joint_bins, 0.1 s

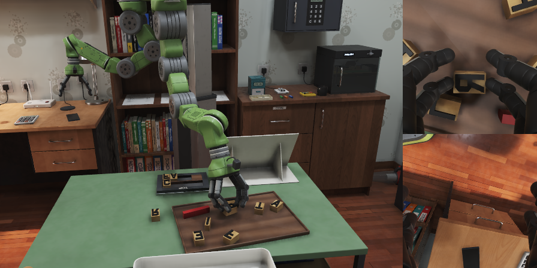R joints 39 -37 85 72 113 165 77, 360 -386 207, 10 8 -99, 99 -13 9, 126, tips 18 -74 147, 18 74 147, -18 74 147, -18 -74 147. L joints 79 4 27 69 150 89 -107, 166 733 49, 1 42 -91, 100 -3 0, 33, tips 18 25 147, 18 -24 147, -18 -27 147, -18 27 147. Torso joints 748. Base. Camera 708 1471 619, -48 -81 -35, -85 52 -2

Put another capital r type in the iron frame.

128 128 128 128 128 128 128 255 128 128 128 128 128 128 128 128 128 128 128 128 122 126 132 132 112 140 150 69 128 128 128 128 128 128 128 128 128 128 128 128 128 128 128 128
